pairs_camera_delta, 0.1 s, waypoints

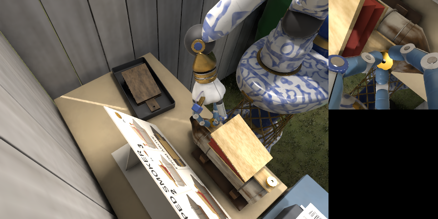R 149 35 648, 25 79 56, -53 -37 76, 15, tips 0 -10 144, 17 7 146, -17 8 146. Base. Camera 719, -1 -55 -83

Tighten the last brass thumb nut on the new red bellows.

position x=+0 y=+1 z=+0 rotation rx=+0.9 ry=+12.9 rz=+19.7 grip=-15 thumb thumb_x=+0 thumb_y=+13 thumb_z=-7 index index_x=-25 index_y=-12 index_z=-16 middle middle_x=+26 middle_y=-12 middle_z=-16 | base forward=+0 left=-1 turn_left=+0.0
